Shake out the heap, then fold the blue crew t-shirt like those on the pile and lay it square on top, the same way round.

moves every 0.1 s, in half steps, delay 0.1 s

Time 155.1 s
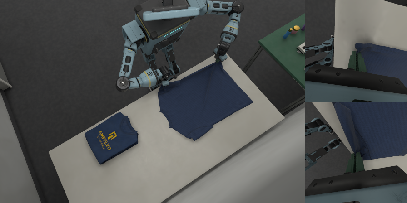C569 R503887435499600502524502403003e431819407 L615891488499600503551503414003e639820558

R521480466505492503500e513478493 L513488478507500502500
R521484466505492503500 L513490478507500504500
R521486466505492503500 L513492478507500504500e501494471
R521490466507490502500 L513494478507500504500
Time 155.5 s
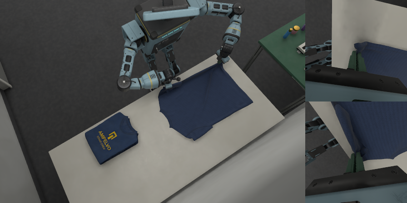C569 R507883427496600506530507405003e434816405 L618889484496600508551509414003e639819552

R522490464507488502500 L515494476507500504500
R520492464507490502500 L515496476510500506500
R522494464507490502500 L515494476510500506500
R522496464507490502500 L515496476510500506500
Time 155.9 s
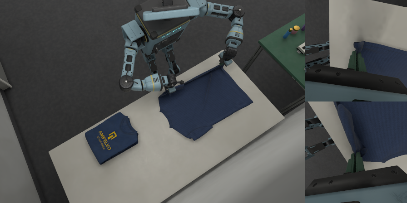C569 R512880420493599511537513408003e439815405 L621887479492599515550517415003e639820545

R521498466507490502500 L515498476509500504500
R519502467507490502500 L513500478509500504500
R521506466507490502500 L513502478510500506500
R520510464506490501500 L513506478510500506500
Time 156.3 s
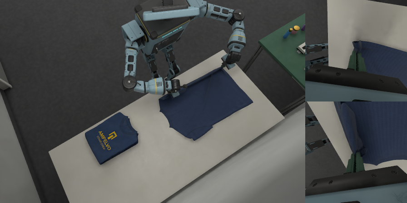C569 R516880412490598516543519412003e445816404 L624887474488597522549525417003e637821536

R520514464506490501500 L515508478507500504500
R521516466507492502500 L513510478507500504500
R521518466507492502500 L513512478510500506500
R519520469507492502500 L513514478510500506500
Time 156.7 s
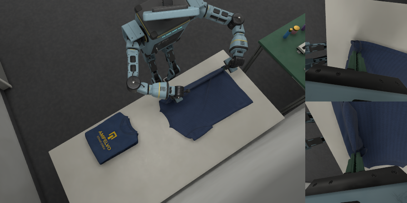C569 R521883404487597521549525416003e452818404 L627889469483595528548533419003e635823528

R517522469507492502500 L512514481509500504500
R517522469506492501500 L512514481509500504500
R518524471506494501500e540506505 L512516483507500504500
R516526473507494502500 L512520483507500504500
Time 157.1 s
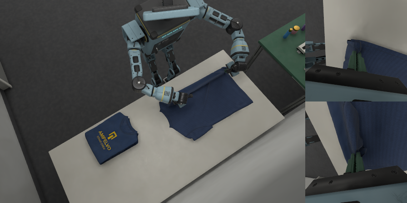C569 R525888398485595526553530421003e461821406 L629892464479591535547541421003e631825519

R516528473505494503500 L510524483507500504500
R514530474504496501500 L510522481507500504500
R511532479504496501500 L509522486507500502500
R510528483504496501500 L507520488507500502500
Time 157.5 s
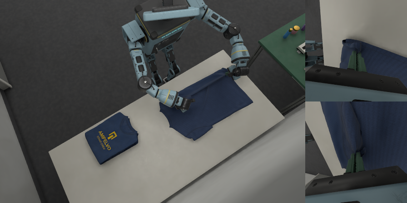C569 R528894392482594530556535424003e470824408 L632897461476588540545547424003e625828510

R509520487502496501500 L506516490
R506514490502498501500 L504512493502502501500
R503508495
hold
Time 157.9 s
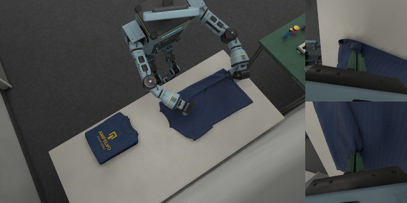C569 R530898389481593532557537427003e476826411 L633900459474587543544550425003e621830505

hold
hold
R501502496 L503502497
R502504493498500499500 L505504495
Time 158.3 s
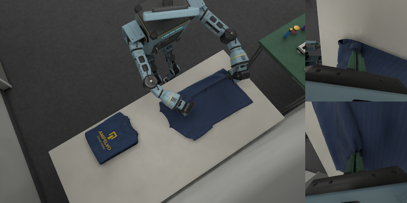C569 R530898389481593532557537426003e477827411 L633900459475587543544550425003e621830504

R503506495 L505504495
R502506493498500499500 L505504495
R505506495498500499500 L503504495
R503504495498500499500 L503504495
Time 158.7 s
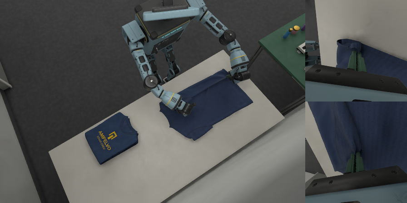C569 R531899388482594530557535426003e477827411 L634901458475587543544550425003e619830502

R501504496 L503504497
hold
R500500500
hold
hold
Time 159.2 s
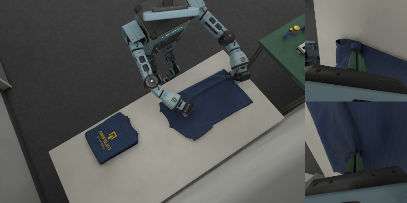C569 R531900387482594529557534426003e478827411 L634901457475587543544550425003e618830501

R500498500500500500523 L500498500500498502523
L501496498
R500498498 L501498498500500500500
hold
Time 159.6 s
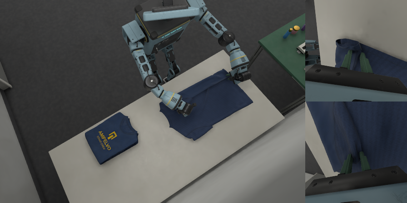C569 R531899387482594529557534426026e477827411 L634901457474586543544550425026e617830500

hold
hold
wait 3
R507486494495500497500 L506488490
R511470487490500494503 L511474479498500500503
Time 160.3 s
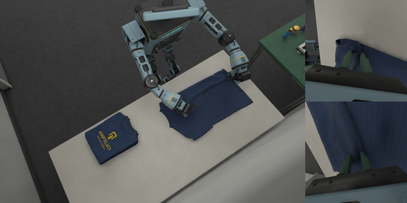C569 R532898387483594528558533425026e477826411 L635900456474586543544550425026e617830499

R511452479486500493500 L512458472493502498500
R509446479484502492506 L512450474490502492507
R506442482483504490500e463460482 L511446479483500490500
R501448485485504489505e461462483 L506450484479500489506
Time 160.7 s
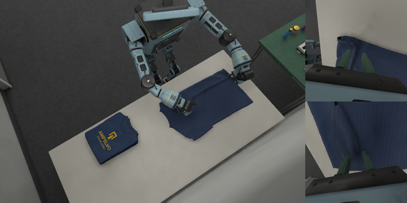C569 R533887382489598517558520421035e471819407 L638890451478591536545542421035e620823500

R498446484486504491500 L504446485476500487500
R492448485486504493504 L505446486478500487504
R489440482488504493500 L507438486481498488500
R484440483493504496503 L505436486483498490503
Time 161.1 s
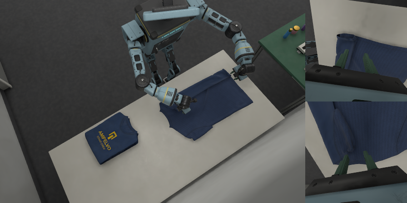C569 R532875379496600507557508418044e462812405 L639877448488597520549523416045e629816512

R479438480495504497500 L503436487486498491500
R476438479495504497504 L505434486486498493503
R472438478495504497500 L505434486488500493500
R469438475496504499500e473464498 L505432488488500493503
